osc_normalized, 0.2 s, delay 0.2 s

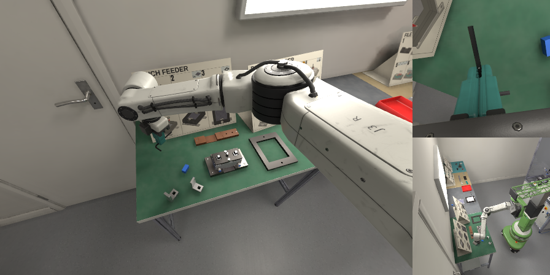R 926 194 101, 0 0 -100, -84 -55 0, 5. Base. Head -22 50. Camera 514 167 568, 59 -23 -77, -37 -93 0

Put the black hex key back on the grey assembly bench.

[0.044, 0.006, -0.003, 0.002, 0.002, -0.377, 1.00, 0.000, 0.000, 0.000, 0.000, 0.000]
